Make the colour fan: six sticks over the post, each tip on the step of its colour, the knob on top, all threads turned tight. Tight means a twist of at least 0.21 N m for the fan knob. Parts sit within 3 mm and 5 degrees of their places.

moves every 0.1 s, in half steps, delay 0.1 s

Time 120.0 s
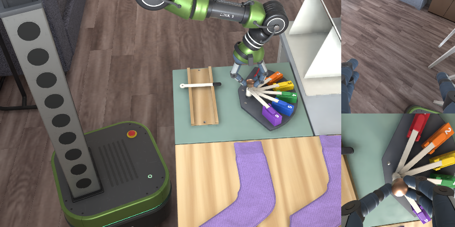C545 R543732508508600501599492513017t500483644i512517646m488518646e476642505 L436698674560571536551500414126t500575645i512426647m488426647e402647584

R498498498500358502500
R498498498498358500500
R498498498498358500500
R498498498498358500500
R498498498498358500500
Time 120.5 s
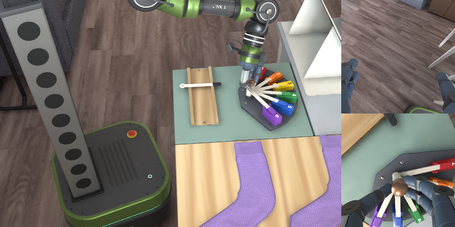C545 R543732508504600508544492589017t500483644i512517646m488518646e470645508 L436698674560571536551500414126t500575645i512426647m488426647e402647584

R498498498498358500500
R500498498498358500500
R500498500498360500500
R500498500498360498500
R500498500498362498500t500523490i500476489
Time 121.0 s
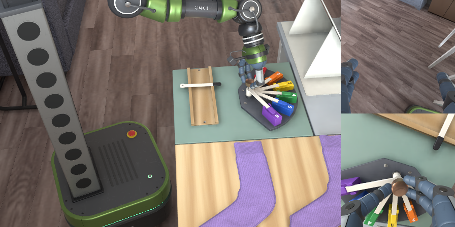C545 R544732508495600507450491586017t500483644i512517646m488518646e457648507 L436698674560571536551500414126t500575645i512426647m488426647e402647584

R500498500501364496500
R502498500501382496500
R502498498499422496500
R503496496499460496500
R500498498
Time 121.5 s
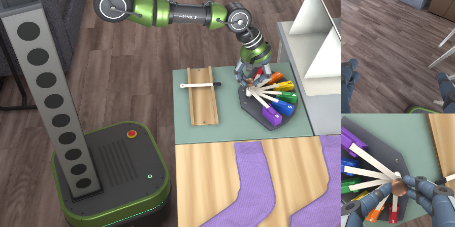C545 R544732508493600502403492525017t500482644i512516646m488517646e449649505 L436698674560571536551500414126t500575645i512426647m488426647e402647584

Ri500478490m500478490
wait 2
R496500499
R496502499502500500500
R496506499
R498508500
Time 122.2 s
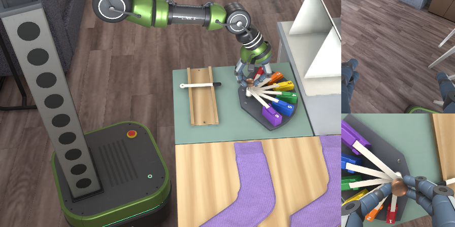C545 R544732508493600502403493522017t500482644i512517646m488517646e448649505 L436698674560571536551500414126t500575645i512426647m488426647e402647584

R498510500
R498510500
R498510500
R498508500
R498506500
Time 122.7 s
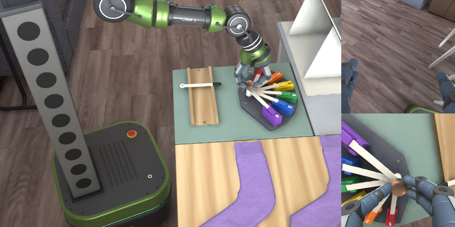C545 R544734508493600502403493522017t500482644i512517646m488517646e449649505 L436698674560571536551500414126t500575645i512426647m488426647e402647584

R498498500
hold
hold
hold
hold
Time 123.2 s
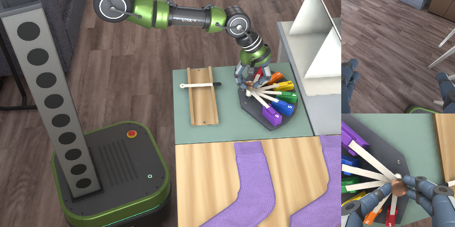C545 R544734508493600502403493522017t500482644i512516646m488517646e449649505 L436698674560571536551500414126t500575645i512426647m488426647e402647584

hold
R498498500500520500500
R498498500500542500500
R498500500500570500500
R496500499500592500500
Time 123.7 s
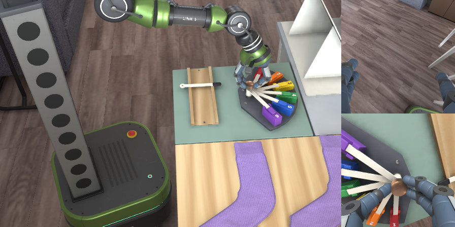C545 R544734508493600503406492534017t500482644i512516646m488517646e449649505 L436698674560571536551500414126t500575645i512426647m488426647e402647584

R496500499500616500500
R496500501498634500500
R496500501498646500500
R496500501498650500500
R496498501498650500500
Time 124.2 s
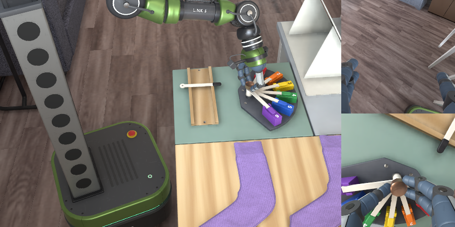C545 R543734508498600508462492592017t500482644i512516646m488516645e456648507 L436698674560571536551500414126t500575645i512426647m488426647e402647584

R496498501498650500500
R495498503498652500500
R495500503500652502500
R497498504500652502500
R497498504502650502500
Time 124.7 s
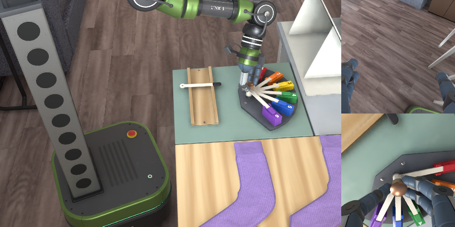C545 R543735508507600505560492579017t500482645i512515646m488516645e470645508 L436698674560571536551500414126t500575645i512426647m488426647e402647584

R497498504502650502500
R499498504502650500500
R499498504502652500500
R499500504502652500500
R501500504504652501500
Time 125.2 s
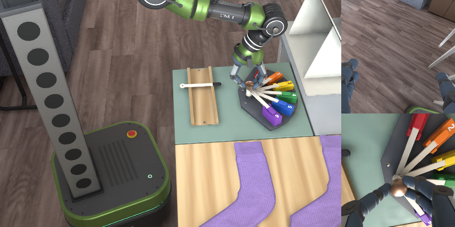C545 R543735508508600497599491489017t500482645i512515646m488516645e477642506 L436698674560571536551500414126t500575645i512426647m488426647e402647584

R501500504504652501500t500526488
R501498504502652500500
R502498502502652498500
R502498502502652498500
R502498500502650498500
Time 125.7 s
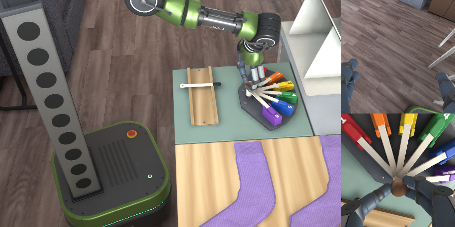C545 R543735509502600491540491409017t500482644i512515646m488516646e471644502 L436698674560571536551500414126t500575645i512426647m488426647e402647584

R502500500502650498500
R502500500502650498500
R500500500501650496500
R500498498501648496500
R500498498501640496500
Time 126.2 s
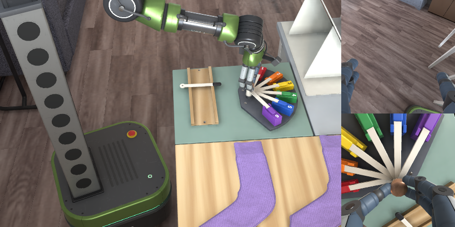C545 R544735508494600493441491420017t500482644i512515646m488516646e457648503 L436698674560571536551500414126t500575645i512426647m488426647e402647584

R498498500501632496500
R500498500501606496500
R500498502501566496500
hold
R500498502
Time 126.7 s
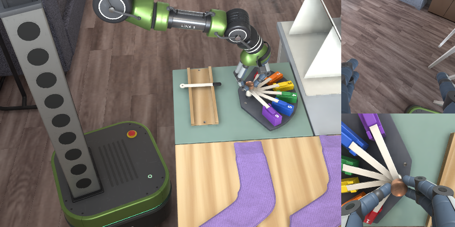C545 R544735508493600499402493481017t500482644i512516646m488517646e449649504 L436698674560571536551500414126t500575645i512426647m488426647e402647584

hold
hold
Rt500519492i500484494m500483493
R500496502500496500500t500507498i500494498m500494498
R498496502500490500500t500499500i500501500m500501500
R498498502500480500500t500498500i500501500m500502500
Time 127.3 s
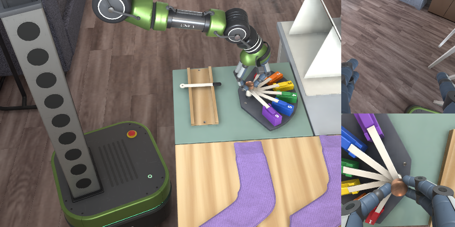C545 R544735508493600499402493483018t500482644i512516646m488517646e449649504 L436698674560571536551500414126t500575645i512426647m488426647e402647584

R498498502500452500500t500497500i500502500m500503500
R498500502500424500500t500496500i500503500m500503500
R496500501502396498500t500493500i500507499m500506500
R498500502502376498500t500495501i500507500
R500498502505364497500i500505500
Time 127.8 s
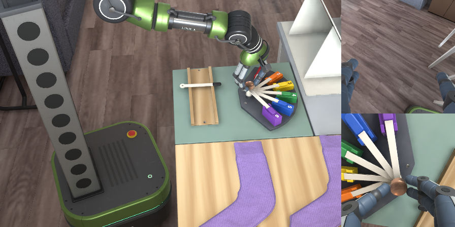C545 R543735509493600496414492450028t500477645i512521646m488522646e450649504 L436698674560571536551500414126t500575645i512426647m488426647e402647584

R500498502505358497500
R500496502505356497500
R498498502504356499500
R498498502504356501500
R496498499504358503500
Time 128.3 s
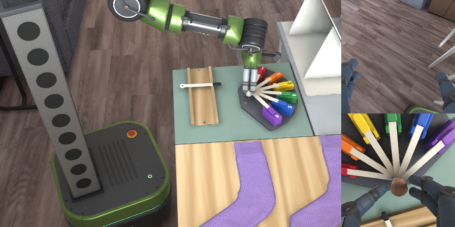C545 R543735509500600494492494400035t500473646i512526646m488525646e462647502 L436698674560571536551500414126t500575645i512426647m488426647e402647584

R498496500504358503500
R496496499502356502500
R498496500502356502500
R496496499500356502500
R498496500500358502500
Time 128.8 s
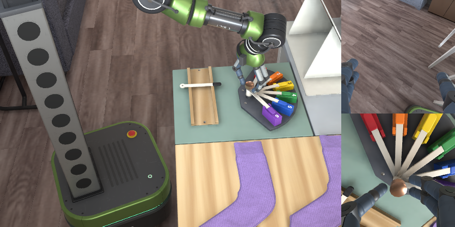C545 R543735508504600497579495439035t500473646i512526646m488525646e477642502 L436698674560571536551500414126t500575645i512426647m488426647e402647584

R496498501500358502500
R496498499500358502500
R498498500498356502500
R498498500498356502500
R498498500498356502500
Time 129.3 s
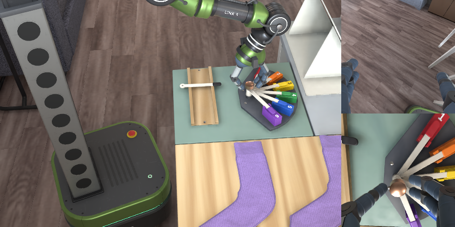C545 R543735508504600502594495533035t500473646i512526646m488525646e480640507 L436698674560571536551500414126t500575645i512426647m488426647e402647584

R496498499498356502500
R498498498498356500500
R498498498498356500500
R498498498498358500500
R498498500498358500500
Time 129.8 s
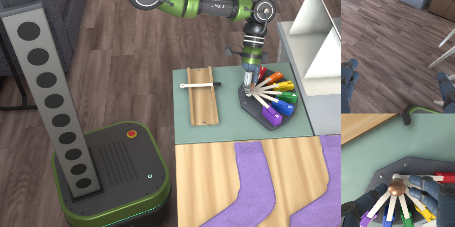C545 R544735508501600504523496597035t500473646i512526646m488525646e468645509 L436698674560571536551500414126t500575645i512426647m488426647e402647584

R498498500498358500500
R498498500498356500500
R498498498498356498500
R498498498500362498500
R500498498500372498500
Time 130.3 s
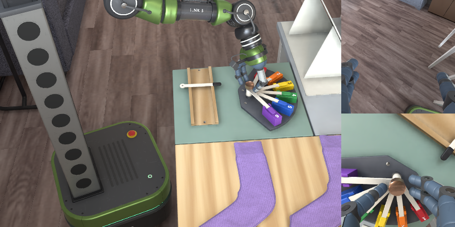C545 R543735509496600503431495572035t500473646i512526646m488525646e453649506 L436698674560571536551500414126t500575645i512426647m488426647e402647584

R500496498501386496500
R502496498499418496500
hold
hold
hold
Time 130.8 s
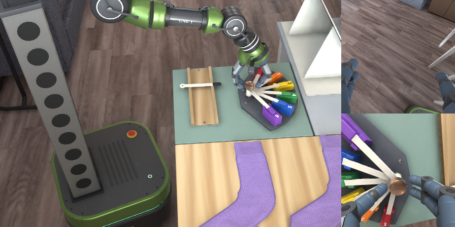C545 R543735509496600500401496511035t500473646i512526646m488525646e447649504 L436698674560571536551500414126t500575645i512426647m488426647e402647584

hold
hold
R498498498500502500500t500508500i500493501m500494501
R498498498500506500500t500511500i500489501m500489501
R500498500500516500500t500503499i500498500m500499500
R500500500500528500500t500509497i500493498m500493498
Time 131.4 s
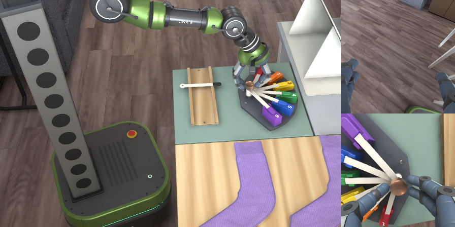C545 R544735508496600500400496509026t500479646i512522647m488521647e447650504 L436698674560571536551500414126t500575645i512426647m488426647e402647584

R498500500500556500500t500517492i500488495m500489495
R498500500500584500500t500526487i500480492m500480492
R496498497500610500500t500524488m500484493
R496498497500626498500t500526487i500480491m500483493
R496496497498636498500
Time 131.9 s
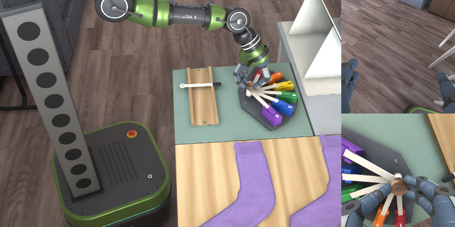C545 R544735508496600502412495548017t500482644i512518646m488515645e450649505 L436698674560571536551500414126t500575645i512426647m488426647e402647584

R496496499498642500500
R496496499498644500500
R496496499498644502500
R496496501498644502500
R496496501498644502500
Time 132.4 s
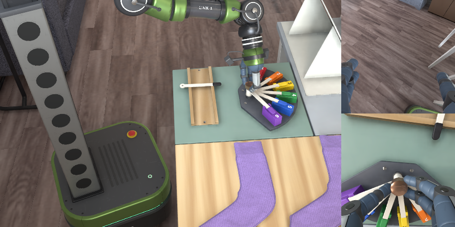C545 R544735508500600505488495599017t500482644i512518645m488515645e463647508 L436698674560571536551500414126t500575645i512426647m488426647e402647584

R496496501500644502500
R495496503500642502500
R495496503502642502500
R497496504502642502500
R497496504502644502500
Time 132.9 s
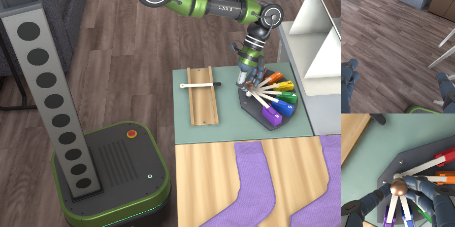C545 R543735508504600502576496565017t500482644i512517645m488515645e477642508 L436698674560571536551500414126t500575645i512426647m488426647e402647584

R499496504502644502500
R499496504502644500500
R501496504502644500500
R501496504502644500500
R501496504502644500500
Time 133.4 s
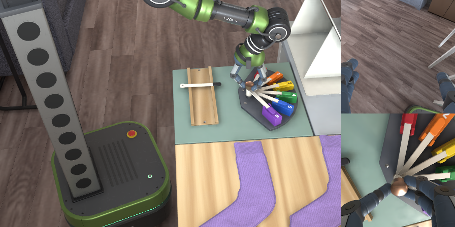C545 R543735508504600498596496472017t500482644i512518645m488515645e480641504 L436698674560571536551500414126t500575645i512426647m488426647e402647584

R503496505502644498500
R504496503502644498500
R504496503502644498500
R504496501502644498500
R504496501503644496500
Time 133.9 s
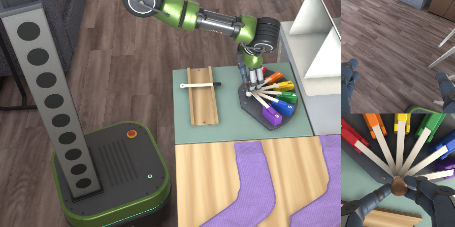C545 R543735509501600495530495405017t500483644i512518645m488515645e468645501 L436698674560571536551500414126t500575645i512426647m488426647e402647584

R502496500503644496500
R502496498503644496500
R502496498501644496500
R502496498501638496500
R500496498501628496500
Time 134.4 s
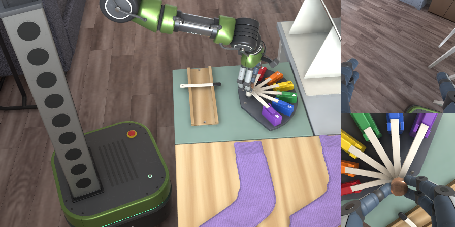C545 R543735509496600496437495423017t500483644i512518645m488515645e453649503 L436698674560571536552500414126t500575645i512426647m488426647e402647584

R500496498501612496500
R500496498501578496500
R498496498501544496500
hold
hold
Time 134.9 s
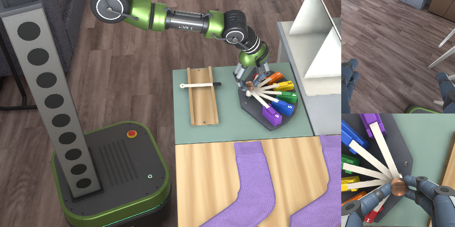C545 R544735509496600500402496481017t500483644i512518645m488515645e447649504 L436698674560571536551500414126t500575645i512426647m488426647e402647584

hold
hold
hold
R498494498498498500500t500513495i500490497m500492497
R498494498498496500500t500499500i500499500m500499500
R498494498500490498500t500499500i500501500m500501500
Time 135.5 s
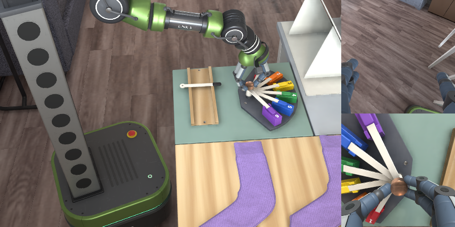C545 R544735509496600499402496483017t500482644i512518646m488515645e447649504 L436698674560571536551500414126t500575645i512426647m488426647e402647584

R498494498500480498500t500498500i500503500m500502500
R498496498500454500500t500498500i500504500m500504500
R498496500500424500500t500495500i500505500m500507500
R498498500500396500500t500494500m500508500
R498498502502376500500t500494501i500503501m500506501
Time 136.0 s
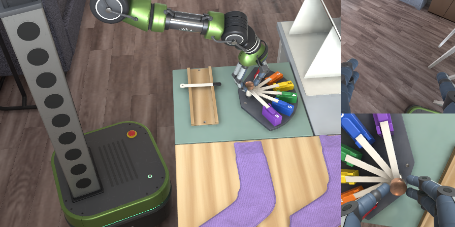C545 R543735508496600498410496456028t500477645i512523646m488521645e448649504 L436698674560571536551500414126t500575645i512426647m488426647e402647584

R500498502502364498500t500497501
R502496502502358498500
R500498500502356498500i500501500
R500498500502356500500
R498498500502356500500
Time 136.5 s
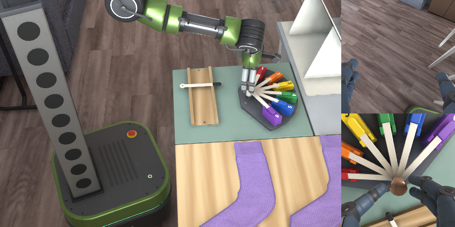C545 R543735509500600495482496402036t500472646i512525647m488526646e458648502 L436698674560571536551500414126t500575645i512426647m488426647e402647584

R498496500502356502500
R496496499502356502500
R496496499502358502500
R496498501500358502500
R498498502500358502500
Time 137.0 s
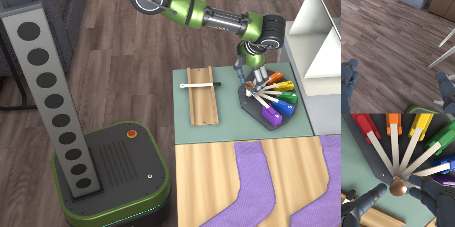C545 R543735508503600497573496432036t500472646i512526647m488526646e474643502 L436698674560571536551500414126t500575645i512426647m488426647e402647584

R498496502500356502500
R498496500500356502500
R496498499500358502500
R496498499500358502500
R498498500498358502500
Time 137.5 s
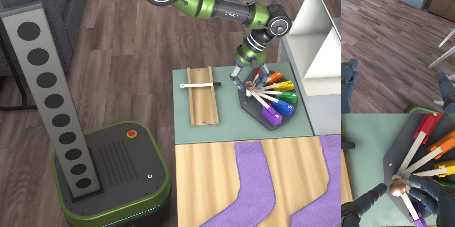C545 R543735508504600501597496524036t500472646i512526647m488526646e481640506 L436698674560571536551500414126t500575645i512426647m488426647e402647584

R498498500498356500500
R498498498498356500500
R498498498498356500500
R498498498498356500500
R498498498498356500500
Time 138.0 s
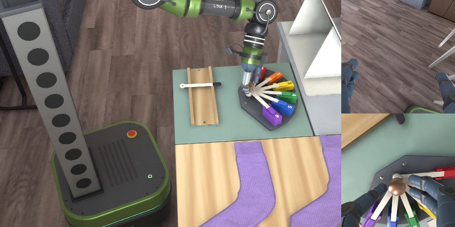C545 R544735508502600504533496594036t500472646i512526647m488526646e472644509 L436698674560571536551500414126t500575645i512426647m488426647e402647584

R498498500498356500500
R498496500498356500500
R498498500498358500500
R498498498498358498500
R498498498500364498500
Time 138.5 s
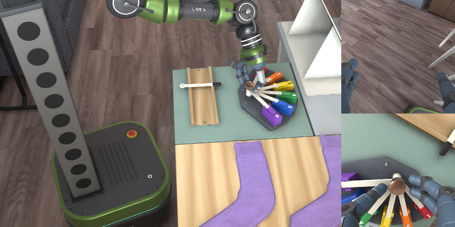C545 R543735509497600503439495579036t500472646i512526647m488526646e456648507 L436698674560571536551500414126t500575645i512426647m488426647e402647584

R498498498501374496500
R500496498501386496500
R502496498499418496500
R502498498499452496500
hold
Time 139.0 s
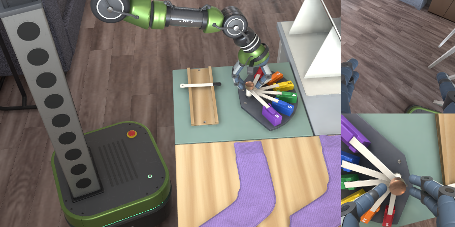C545 R543735509496600501401496513036t500472646i512526647m488526646e447649505 L436698674560571536551500414126t500575645i512426647m488426647e402647584

hold
hold
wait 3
R498498498500502500500t500503500i500497500m500498500
R498498500500506500500t500511500i500489500m500489500
R498498500500516500500t500504499i500496499m500497499
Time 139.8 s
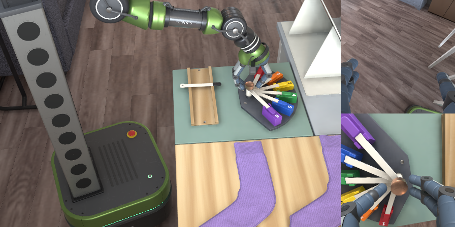C545 R544735508497600500400497508035t500473646i512526647m488526646e447650504 L436698674560571536551500414126t500575645i512426647m488426647e402647584

R498498500500528500500t500513496i500489497m500490498
R498498500500556500500t500505500i500499500m500495500
R498498498500584500500t500498501i500501501m500497501
R498498498500610500500t500505498i500496499m500498499
R496500497500626500500t500517492i500486494m500490495
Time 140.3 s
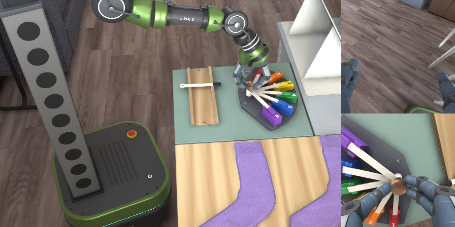C545 R544735508496600501406496534022t500480646i512519647m488518647e448649505 L436698674560571536551500414126t500575645i512426647m488426647e402647584

R498498498498636498500t500520491i500484494m500487494
R498498498498642498500t500516493i500489496m500491496
R496496497498644500500t500518493i500488496m500489497
R496496499498644500500t500519492i500486495m500488496
R496496499498642502500t500522490i500484493m500486494
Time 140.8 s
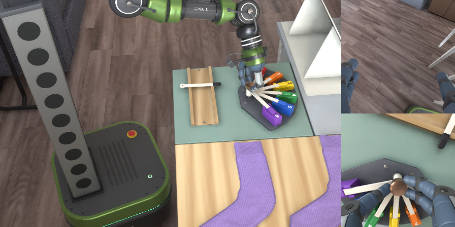C545 R544735508499600504469496595018t500481644i512517645m488516645e459648508 L436698674560571536551500414126t500575645i512426647m488426647e402647584

R496496499498642502500t500523489i500482493m500484493
R496496501500642502500t500525488i500481492m500483493
R496496501500642502500
R496496501500642502500
R496496501500642502500
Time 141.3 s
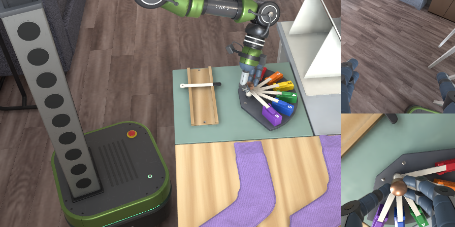C545 R543735508503600503563496578017t500482644i512517645m488515645e475643509 L436698674560571536551500414126t500575645i512426647m488426647e402647584

R497494504500642502500
R497494504502642500500
R499496504502642500500
R499496504502642500500
R499496504502642500500
